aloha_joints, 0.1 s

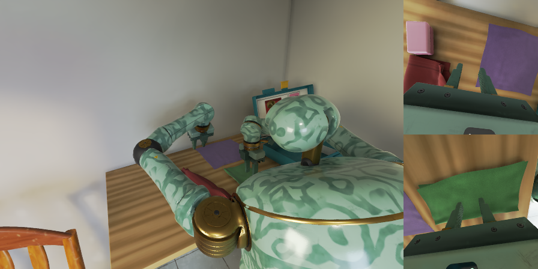R joints 122 13 -86 99 -119 115 -56, 514 4 43, 0 0 -100, -97 -25 0, 37. L joints 129 35 -88 90 115 -111 105, 692 195 119, 41 10 -91, 24 -97 0, 38. Torso joints 87. Base. Camera -150 305 544, 91 -14 -40, -18 -98 -8
[2.244, 0.604, -1.539, 1.574, 2.004, -1.938, 1.824, 0.35, 2.131, 0.218, -1.507, 1.732, -2.085, 2.013, -0.969, 0.33, 0.087, 0.000, 0.000, 0.000]

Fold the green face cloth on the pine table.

[2.244, 0.605, -1.539, 1.575, 2.003, -1.938, 1.825, 0.35, 2.128, 0.218, -1.508, 1.733, -2.087, 2.011, -0.968, 0.33, 0.087, 0.000, 0.000, 0.000]
